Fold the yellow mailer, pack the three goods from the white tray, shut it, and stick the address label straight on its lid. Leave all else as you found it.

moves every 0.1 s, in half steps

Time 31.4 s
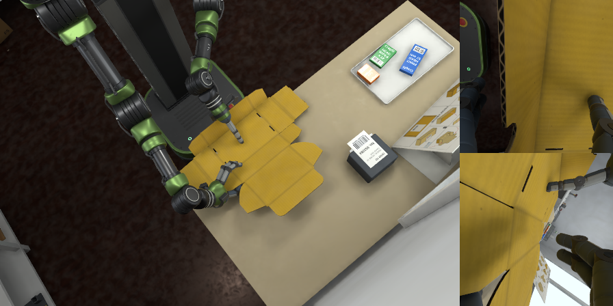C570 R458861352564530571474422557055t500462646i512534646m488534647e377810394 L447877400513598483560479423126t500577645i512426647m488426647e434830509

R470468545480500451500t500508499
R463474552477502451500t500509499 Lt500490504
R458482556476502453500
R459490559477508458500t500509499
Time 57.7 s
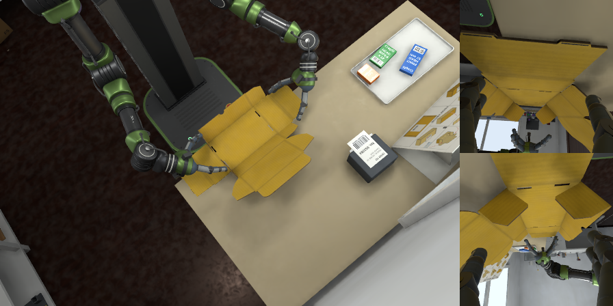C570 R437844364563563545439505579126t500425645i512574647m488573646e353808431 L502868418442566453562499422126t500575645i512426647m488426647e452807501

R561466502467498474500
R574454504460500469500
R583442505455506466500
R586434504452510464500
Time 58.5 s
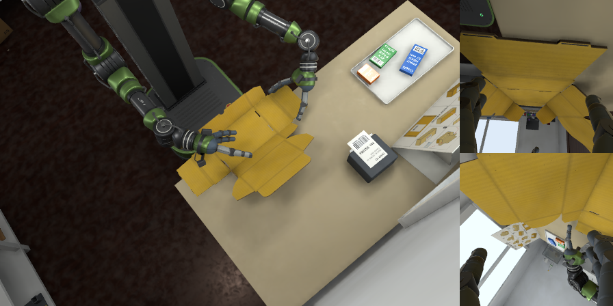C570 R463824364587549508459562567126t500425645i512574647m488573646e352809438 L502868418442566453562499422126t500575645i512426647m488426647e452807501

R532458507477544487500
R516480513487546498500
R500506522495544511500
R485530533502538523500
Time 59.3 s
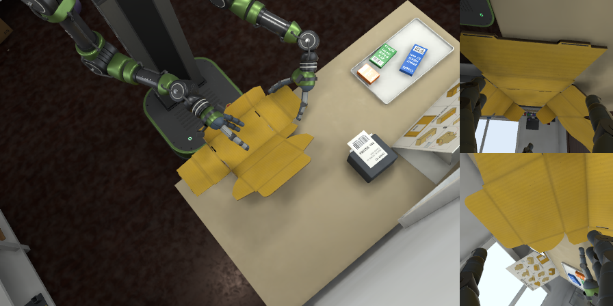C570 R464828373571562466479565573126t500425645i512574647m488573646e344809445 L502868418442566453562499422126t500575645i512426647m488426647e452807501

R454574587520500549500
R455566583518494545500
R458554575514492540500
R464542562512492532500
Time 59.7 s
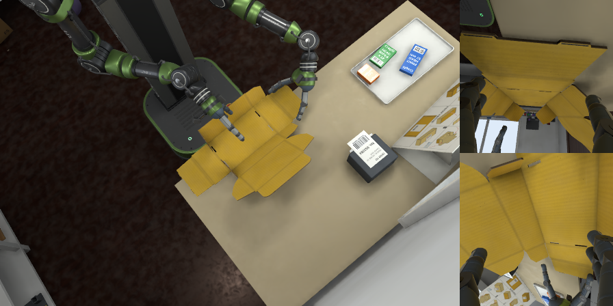C570 R456842388549583474462547580126t500425645i512574647m488573646e341809446 L502868418442566453562499422126t500575645i512426647m488426647e452807501

R473526544509494523500
R482514527507496514500
hold
hold
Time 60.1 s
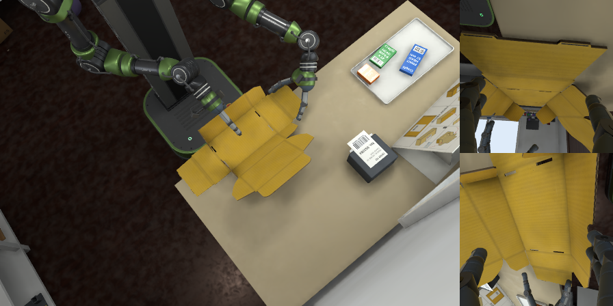C570 R451847396538590480454537580126t500425645i512574647m488573646e340809446 L502868418442566453562499422126t500575645i512426647m488426647e452807501

hold
R503514509502494518500
R510528518506490535500
R515538524508486546500
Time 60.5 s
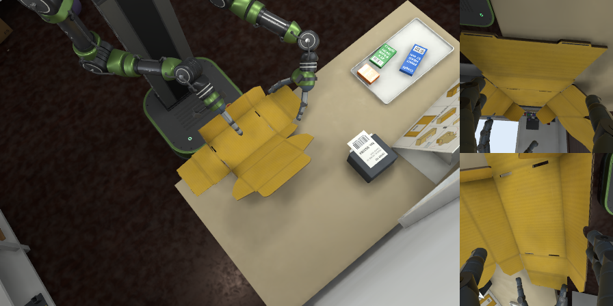C570 R452850397529594483448531580126t500425645i512574647m488573646e344809445 L501868418442566453562499422126t500575645i512426647m488426647e452807501

R513536523507486543500
R508524517506490530500
hold
hold
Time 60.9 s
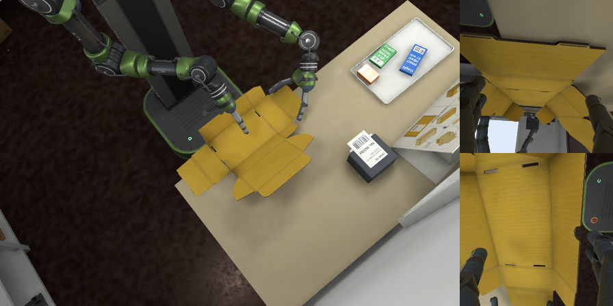C570 R454855401510599488438516577126t500425645i512574647m488573646e353809442 L502868418442566453562499422126t500575645i512426647m488426647e452807501

hold
hold
hold
hold
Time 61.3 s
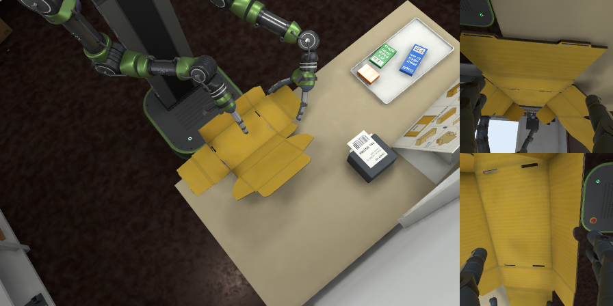C570 R453855401510599488438516577126t500425645i512574647m488573646e353809442 L502868418442566453562499422126t500575645i512426647m488426647e452807501

R498500499
R498500499
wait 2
Lt500502499i500498499m500498499
Lt500509495i500491495m500491495
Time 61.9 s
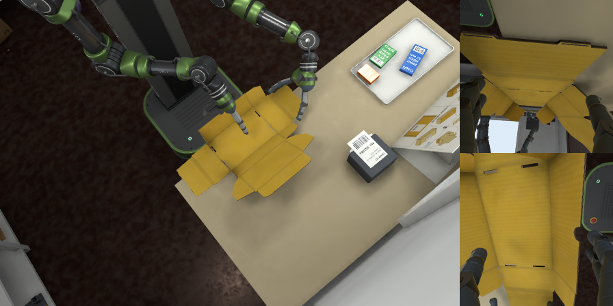C570 R453855401510599488438516577126t500425645i512574647m488573646e353809442 L502868418442566453562499422126t500576645i512425647m488425646e452807501

Lt500519489i500481489m500481489
Lt500524484i500475484m500476484
Lt500520486i500479486m500479486
Li500487490
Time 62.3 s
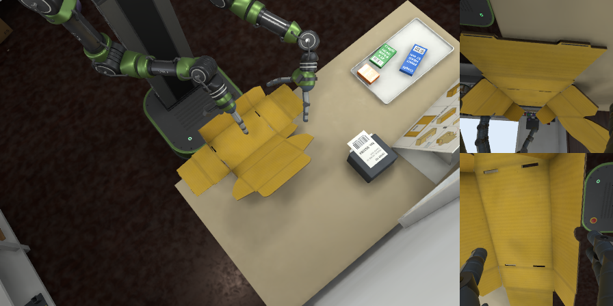C570 R453855401510599488438516577126t500425645i512574647m488573646e353809442 L502868418442566453562499422126t500601629i512401632m488401631e452807501

hold
Lt500501498i500498498
hold
R496514502 L493506500
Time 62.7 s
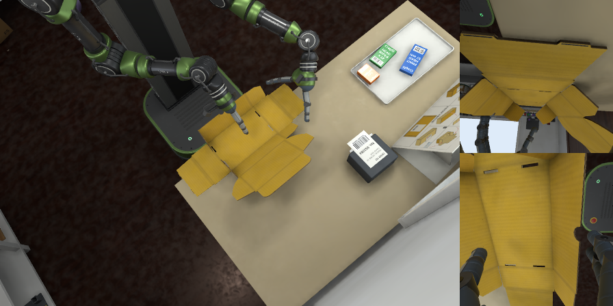C570 R454855401510599488438516577126t500425645i512574647m488573646e353809442 L502868418442566452562499422126t500602627i512398629m488398629e452807501

R494538506 L483522496501502498500
R489562509 L473534494
R488574511 L469538492499502497500
R488574511 L474530495
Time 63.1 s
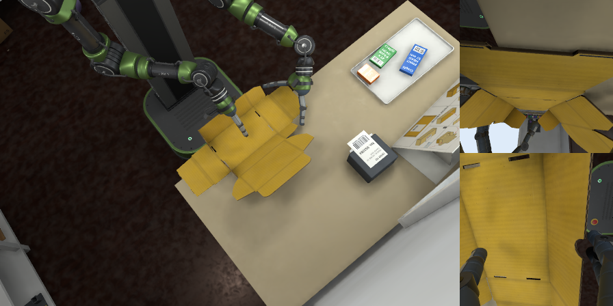C570 R452866402509599488438515577126t500425645i512574647m488573646e352809443 L497874417442567453561498421126t500600629i512398629m488398629e451807501

R490564508 L485516497
R494550506 L489504495
R496538502 L482500488
R499530502 L474498481
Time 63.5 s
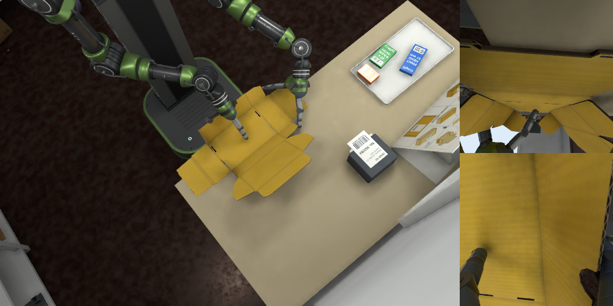C570 R451876403510599488438516577126t500425645i512574647m488573646e352809443 L495876415442567453561498421126t500600629i512398629m488398629e450807501

R497528501 L471498478
R497522501 L475498483
L483500489t500503498
R499514502502500501500t500502501i500499500m500499501
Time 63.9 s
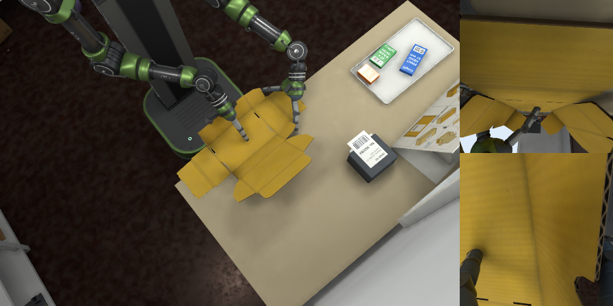C570 R451878403511598486439518577126t500420643i512574647m488574646e352809443 L492875413442567453561498421126t500603627i512398629m488397628e449808501

Rt500507503i500497501m500497502 L493500496t500503498
Rt500511504i500494502m500494502 Lm500502501
R498508503t500514506i500492503m500492503
Rt500515505i500493502m500492502 Lt500499500m500502501
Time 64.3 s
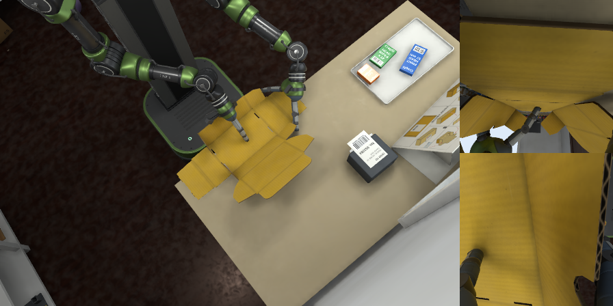C570 R451878402512598485439519577126t500421643i512567649m488567649e352809443 L492875412442566453561498421126t500605625i512398629m488399629e449808501

Rt500516506i500493502m500493502 L494496498t500489508i500510506
Ri500496501 L494490498500500500500t500485510i500513508m500499499
Rm500498501 L492484497i500513508
Rt500515506i500497500m500497500 L492484497501500503500t500488509i500511508
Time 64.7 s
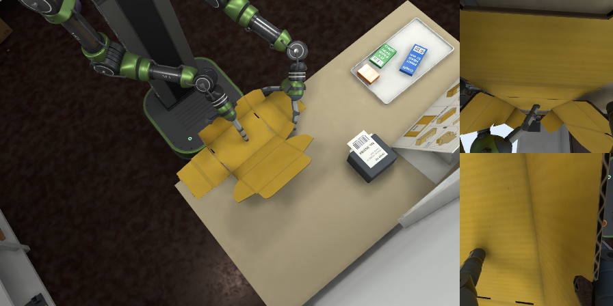C570 R452878402512598485440520577122t500424644i512563650m488562650e351809443 L492874412442566452562498421126t500594633i512410636m488399630e448808501

Rt500512505i500500499m500500499 L492482497501500503500t500488509i500512508
Rt500508504i500506499m500506499 L492482497501500503500t500488509i500513508
Rt500507503i500508498m500509498 L495482497501500503500t500486509i500514507
Rt500502501i500511497m500511497 L497484498501500503500t500485506i500513504
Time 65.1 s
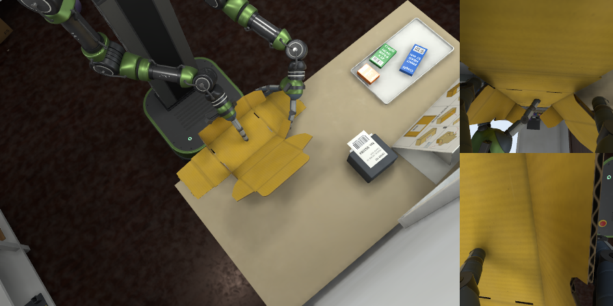C570 R451878402512598485439520577126t500423645i512567649m488568649e351809443 L491871412441565452562499421126t500580643i512425645m488399630e447808502

L498484499501498503500t500494502i500501500m500503502
L497482501501498503500t500491503i500504502m500509507
Rt500505502 L497482501t500485504i500511504m500513509
Rt500507503 L497484501499500504500t500482505i500518505
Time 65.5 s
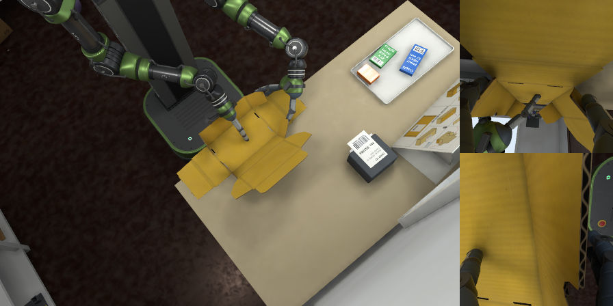C570 R451878403512598485439519577126t500420643i512573647m488573647e351809443 L490868412440564452563500422126t500566648i512432648m488408636e447808502

Rt500508504 L488486492t500480505i500522505m500513506
Rt500509504 L473490480t500483501i500520502m500518507
Rt500510504 L457496467t500486500m500516507
Rt500511504 L449500461t500488499i500507500m500512505
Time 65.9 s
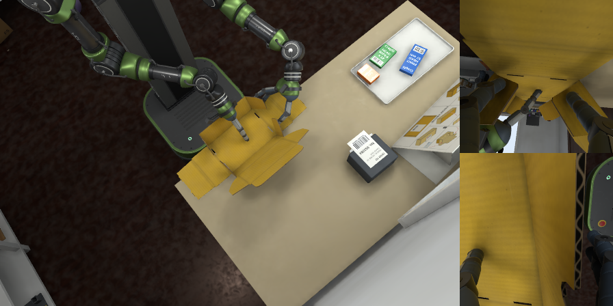C570 R452878403512598485439519577126t500421644i512573647m488573647e351809443 L486867408439563452563501422092t500548650i512452651m488425644e445808502

Rt500511504 L445500459t500490498i500504499m500513506
Rt500512505 L444500458t500505500i500492499m500508505
L444500458t500513499i500488498m500506504
Rt500512505 L447500460t500517499i500486498
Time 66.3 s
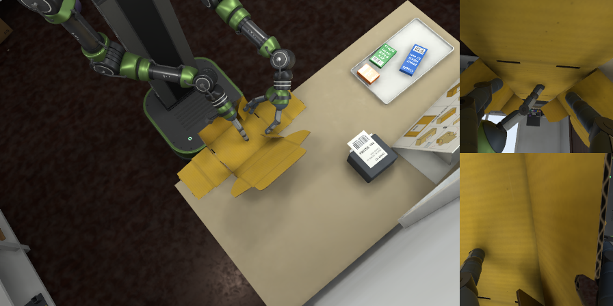C570 R452878402512598485439520577126t500423644i512573647m488573647e351809443 L476867400439563452562501422095t500551649i512445650m488433648e443809502

Rt500513505 L459500468t500514498i500489498m500498500
L476500482t500510498i500492498m500497499
Rt500513505 Lt500508498m500496499
Rt500513505 Lt500506499i500496499m500496499
